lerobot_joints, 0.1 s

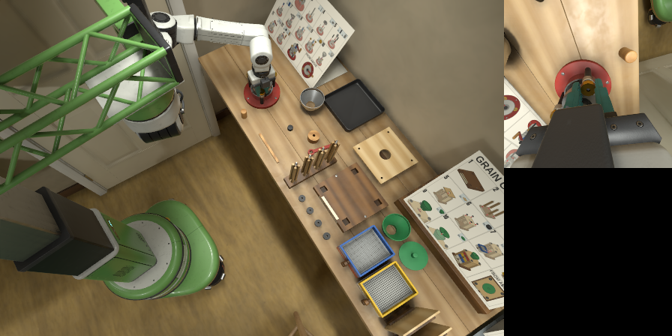R joints -67 79 108 96 -76 -74 71, 750 127 104, 0 0 -100, -97 24 0, 26. Torso joints 510. Base. Camera 295 -491 1203, 19 32 -93, 80 -60 -4
{"j1.pos": -67.4, "j2.pos": 78.8, "j3.pos": 107.8, "j4.pos": 96.4, "j5.pos": -76.5, "j6.pos": -74.1, "j7.pos": 71.2, "grip.pos": 27, "t1.pos": 509.7, "forward.pos": 0.0, "left.pos": 0.0, "turn_left.pos": 0.0}

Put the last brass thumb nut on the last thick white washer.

{"j1.pos": -66.5, "j2.pos": 80.7, "j3.pos": 109.9, "j4.pos": 96.2, "j5.pos": -78.0, "j6.pos": -71.8, "j7.pos": 98.1, "grip.pos": 0, "t1.pos": 510.7, "forward.pos": 0.1, "left.pos": -0.3, "turn_left.pos": 0.0}
